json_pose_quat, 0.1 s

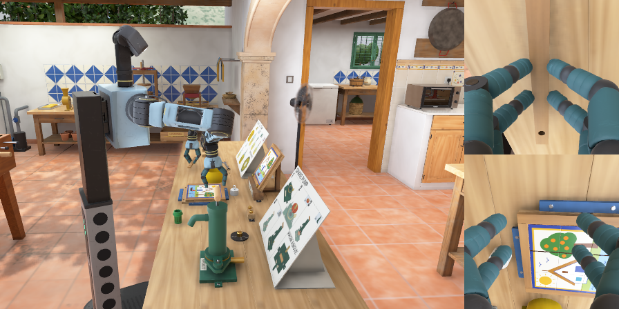R 408 -121 111, 9 -5 -99, -91 41 -10, 65, tips 19 -41 131, 19 41 131, -19 41 131, -19 -41 131. L 520 420 51, 0 0 -100, 81 -59 0, 13, tips 18 12 131, 19 -16 131, -19 -15 131, -19 14 130. Base. Camera -265 -1492 706, 47 84 -29, 88 -48 1
{"right": {"position": [0.408, -0.121, 0.111], "rotation": [0.026, -0.540, 0.840, -0.044], "gripper": 0.065, "thumb": [0.019, -0.041, 0.131], "index": [0.019, 0.041, 0.131], "middle": [-0.019, 0.041, 0.131], "ring": [-0.019, -0.041, 0.131]}, "left": {"position": [0.520, 0.420, 0.051], "rotation": [0.001, -0.891, -0.453, 0.000], "gripper": 0.013, "thumb": [0.018, 0.012, 0.131], "index": [0.019, -0.016, 0.131], "middle": [-0.019, -0.015, 0.131], "ring": [-0.019, 0.014, 0.130]}, "base": [0.000, 0.000, 0.000]}

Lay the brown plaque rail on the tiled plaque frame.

{"right": {"position": [0.450, -0.177, 0.111], "rotation": [0.015, -0.537, 0.843, -0.028], "gripper": 0.066}, "left": {"position": [0.503, 0.392, 0.101], "rotation": [-0.023, -0.886, -0.463, -0.009], "gripper": 0.000, "thumb": [0.018, 0.002, 0.127], "index": [0.019, 0.001, 0.124], "middle": [-0.019, 0.001, 0.124], "ring": [-0.019, 0.000, 0.124]}}
